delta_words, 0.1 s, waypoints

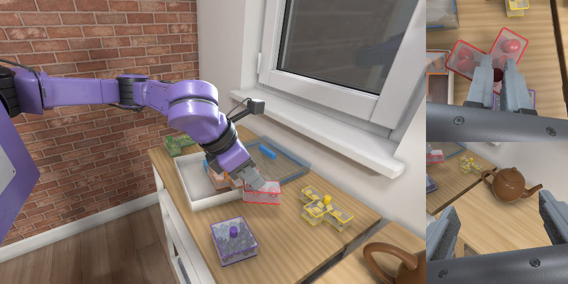R 123 107 -119, 46 37 81, 87 -35 -34, 94. L 86 294 342, 57 81 13, 22 0 -98, 15. Base. Camera 425, 0 51 86, 100 1 0

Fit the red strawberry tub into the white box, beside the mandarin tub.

R right 0 tipaway 0 L left 69 down 1 away 57 cw 27 close 15 B500500500
